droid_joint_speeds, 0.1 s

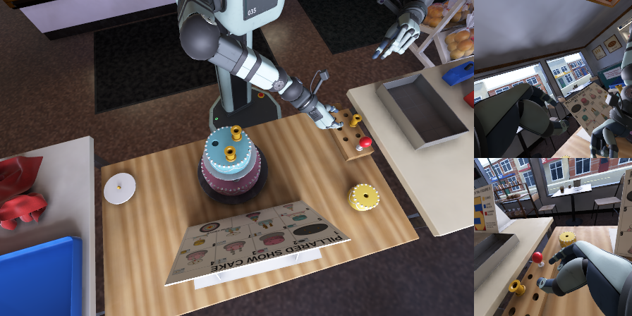R joints 111 23 45 103 5 25 22, 578 15 174, 14 83 -53, 94 -28 -20, 20, tips 13 17 104, 13 62 105, 5 36 63, -8 34 56. L joints 134 45 26 102 -34 -16 -45, 549 94 362, 13 -75 -64, -60 46 -66, 21, tips 13 -16 104, 13 -62 105, 5 -37 62, -8 -34 55. Torso joints 687. Base. Camera 775 -457 799, -37 17 -91, 52 85 -5

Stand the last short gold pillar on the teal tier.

[-0.46, -0.67, 0.01, -0.60, -0.15, 0.28, -0.36, 0.76, 0.000, 0.000, 0.000, 0.000, 0.000, 0.000, 0.000, 0.000, 0.000, 0.000, 0.000, 0.000, 0.01, 0.00, 0.00, 0.00, 0.01, 0.00, 0.01, 0.74, 0.000, 0.000, 0.000, 0.000, 0.000, 0.000, 0.000, 0.000, 0.000, 0.000, 0.000, 0.000, -0.004, 0.000, 0.000, 0.00]
